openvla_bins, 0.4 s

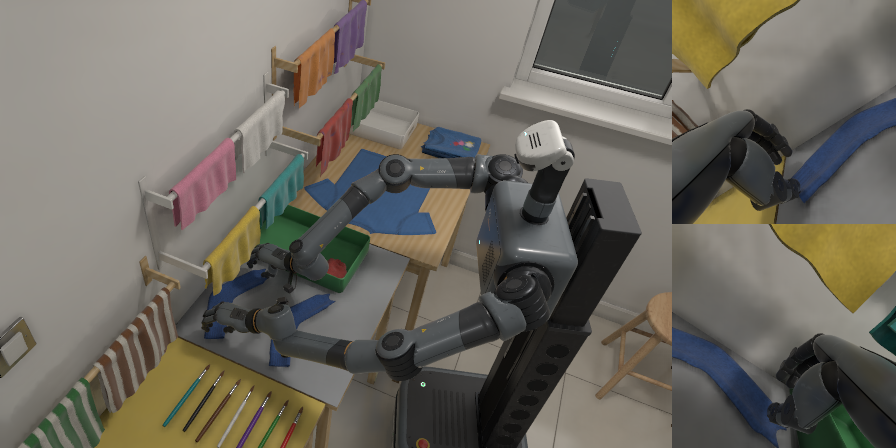R -237 137 1710, -46 44 77, -72 -70 -3, 30, tips 17 24 124, 26 70 125, 6 70 125, -15 70 121. L -325 282 1558, -51 52 68, 81 55 19, 30, tips 17 -24 123, 26 -70 125, 6 -70 124, -15 -71 121. Base. Camera 1346, 7 -73 -68

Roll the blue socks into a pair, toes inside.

115 129 135 129 128 131 80 128 128 128 128 128 128 128 128 128 128 128 128 118 128 132 128 125 129 79 128 128 128 128 128 128 128 128 128 128 128 128 128 128 128
